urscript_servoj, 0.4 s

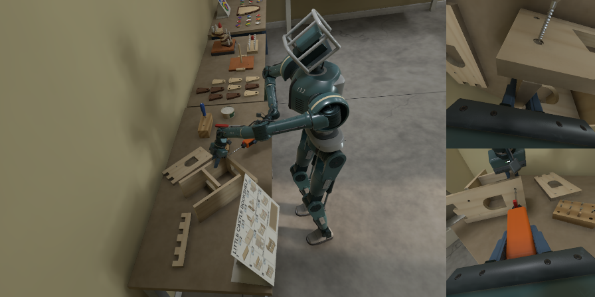R joints 30 59 -92 127 -42 -49 -86, 362 -125 105, 80 42 -44, 46 -89 0, 42. L joints 82 -8 -120 46 71 -63 -85, 621 8 105, 44 22 -87, -45 89 0, 18. Torso joints 493. Base. Camera 547 1269 1386, 0 -73 -68, -97 16 -17
servoj([0.5226, 1.0217, -1.6038, 2.2130, -0.7324, -0.8484, -1.5021]) # right
rq_move(158) # right
servoj([1.4245, -0.1430, -2.0900, 0.8060, 1.2367, -1.0921, -1.4782]) # left
rq_move(213) # left
set_torso([0.493])
set_base([0.000, 0.000, 0.0000])

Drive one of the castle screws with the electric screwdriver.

servoj([0.5313, 1.0130, -1.5985, 2.2061, -0.7212, -0.8455, -1.5080]) # right
rq_move(180) # right
servoj([1.4274, -0.1405, -2.0902, 0.8130, 1.2347, -1.0925, -1.4731]) # left
rq_move(255) # left
set_base([0.000, 0.000, 0.0002])
